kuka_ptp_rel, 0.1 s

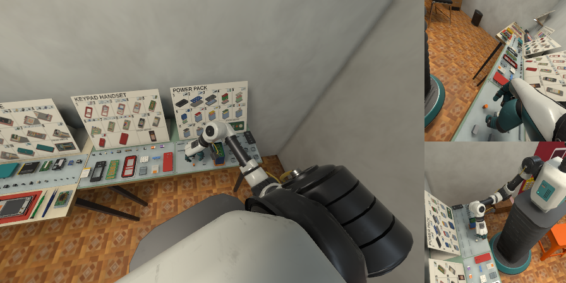R joints 7 16 95 -129 87 114, 396 -123 866, 0 0 -100, 35 94 0, 21, tips 15 21 124, 15 71 126, 6 44 74, -9 40 66, -21 39 60. Torso joints 414. Base. Head -29 54. Camera 58 -38 1506, 50 -28 -82, -48 -88 0

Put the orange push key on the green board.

PTP_REL {A1 0.08, A2 -0.58, A3 -1.02, A4 -0.49, A5 -0.35, A6 -0.65}
GRIP(10.2)
SET_thumb({thumb_x -0.1, thumb_y 2.8, thumb_z 0.1})
SET_index({index_x 0.0, index_y 2.2, index_z 0.2})
